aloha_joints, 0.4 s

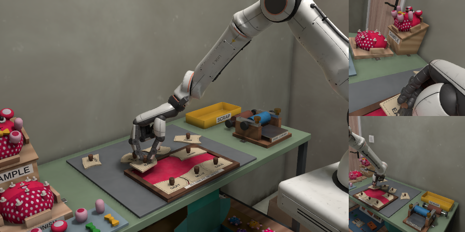R joints -18 39 97 63 42 -100, 623 362 878, -16 26 -95, 61 78 11, 6, tips 21 52 177, 34 79 178, 9 80 177, -14 61 79, -31 60 72. Torso joints 536. Camera -413 760 1416, 84 -42 -34, -46 -89 -4
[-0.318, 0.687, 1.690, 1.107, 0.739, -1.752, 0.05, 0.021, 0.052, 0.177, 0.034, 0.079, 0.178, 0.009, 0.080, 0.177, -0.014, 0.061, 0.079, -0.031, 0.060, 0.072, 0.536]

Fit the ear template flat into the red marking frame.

[-0.316, 0.706, 1.696, 1.122, 0.731, -1.774, 0.00, 0.023, 0.066, 0.172, 0.032, 0.070, 0.175, 0.009, 0.074, 0.175, -0.015, 0.062, 0.079, -0.031, 0.059, 0.072, 0.536]
